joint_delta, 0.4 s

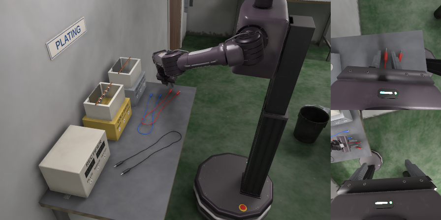R joints -18 139 21 93 -82 46 114, 462 -392 446, 0 0 -100, 0 -100 0, 110. L joints 72 6 -102 65 -45 8 53, 494 -128 56, -5 -50 -86, -100 9 0, 28. Torso joints 807. Base. Camera 80 1158 925, 26 -74 -62, -95 -32 -1

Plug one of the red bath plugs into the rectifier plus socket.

L472484483458521504471500 B500500500
